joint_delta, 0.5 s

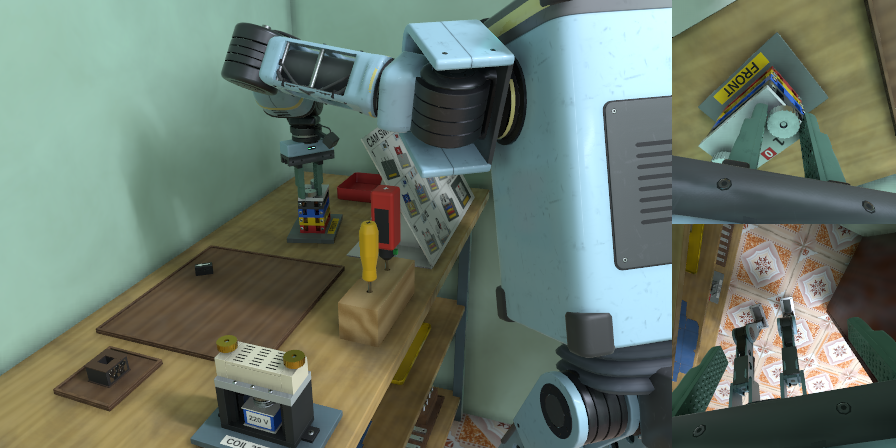R joints 101 37 -57 131 -76 116 -85, 330 -157 301, 0 0 -100, 0 -100 0, 110. L joints -53 129 51 86 104 -66 -135, 527 392 114, -2 0 -100, -30 95 1, 31. Torso joints 459. Base. Camera -723 545 572, 91 -15 -39, -18 -98 -4

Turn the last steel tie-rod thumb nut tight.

R500500500500500500501500 L513499498506500488496501 B500500500
